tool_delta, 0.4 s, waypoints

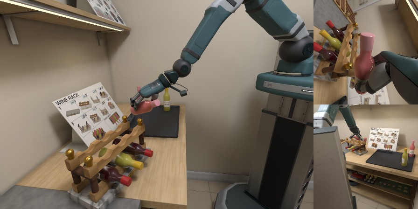R -76 238 638, -44 84 31, -80 -21 -56, 43, tips 16 18 125, 21 76 125, 4 76 125. Base. Camera 462, -1 34 94, 100 4 0

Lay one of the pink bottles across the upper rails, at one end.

R503546484493479470485t499520496i500488498m500493498 B500500500
